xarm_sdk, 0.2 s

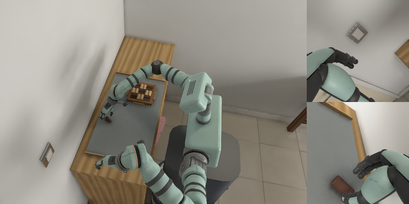R 598 -119 52, -1 0 -100, 65 76 0, 39, tips 13 14 104, 18 65 105, 4 65 105. L 404 354 455, 0 0 -100, -100 0 0, 81, tips 13 10 103, 18 -89 104, 3 -90 105. Base. Camera 242 696 1367, 6 -60 -80, -98 -18 7
right.set_servo_cartesian([597.9, -118.9, 52.0, -179.9, -0.3, 139.8])
right.set_gripper_position(411)
right.move_thumb(12.5, 13.7, 104.2)
right.move_index(18.0, 65.1, 105.0)
right.move_middle(3.5, 65.4, 104.8)
left.set_servo_cartesian([403.7, 353.9, 455.0, -179.9, 0.1, -90.1])
left.set_gripper_position(850)
left.move_thumb(12.7, 10.4, 103.3)
left.move_index(17.8, -89.1, 104.3)
left.move_middle(3.4, -89.5, 105.2)
base.move(0.0, 0.0, 0.0)

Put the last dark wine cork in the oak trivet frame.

right.set_servo_cartesian([598.1, -119.1, 52.0, -180.0, -0.1, 139.8])
right.set_gripper_position(407)
right.move_thumb(12.7, 13.5, 104.1)
right.move_index(17.9, 64.8, 105.2)
right.move_middle(3.5, 66.1, 104.8)
left.set_servo_cartesian([403.9, 354.0, 454.8, -179.9, 0.2, -90.1])
base.move(0.0, 0.1, 0.0)
